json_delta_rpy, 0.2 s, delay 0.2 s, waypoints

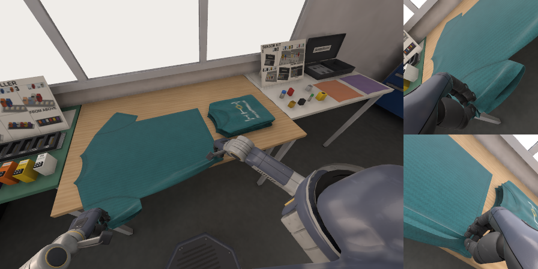R 450 -229 842, 0 0 -100, 100 0 0, 0, tips 17 48 121, 21 62 126, 3 59 125, -12 54 122, -27 56 109. L 310 272 841, 0 0 -100, -100 0 0, 0, tips 15 -49 120, 23 -57 126, 5 -56 125, -12 -50 122, -27 -52 109. Base. Camera 105 -26 1455, 62 -21 -76, -32 -95 0

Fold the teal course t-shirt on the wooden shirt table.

{"right": {"position": {"x": -5.2, "y": 0.2, "z": -0.4}, "rotation": {"roll": 0.1, "pitch": 0.2, "yaw": -0.1}, "thumb": {"thumb_x": 3.7, "thumb_y": 26.0, "thumb_z": -15.3}, "index": {"index_x": -1.5, "index_y": -24.1, "index_z": -10.1}, "middle": {"middle_x": 1.0, "middle_y": -10.0, "middle_z": -4.8}, "ring": {"ring_x": 0.0, "ring_y": 0.8, "ring_z": 0.0}, "little": {"little_x": 0.1, "little_y": 0.0, "little_z": 0.0}}, "left": {"position": {"x": -6.2, "y": 0.8, "z": -0.2}, "rotation": {"roll": -0.1, "pitch": 0.0, "yaw": 0.0}, "thumb": {"thumb_x": 5.3, "thumb_y": -25.0, "thumb_z": -15.1}, "index": {"index_x": -3.5, "index_y": 22.3, "index_z": -10.2}, "middle": {"middle_x": 0.5, "middle_y": 11.1, "middle_z": -5.4}, "ring": {"ring_x": 0.0, "ring_y": -0.8, "ring_z": 0.0}, "little": {"little_x": 0.3, "little_y": -0.9, "little_z": 0.0}}, "base": {"forward": 0.2, "left": 0.3, "turn_left": 0.0}}
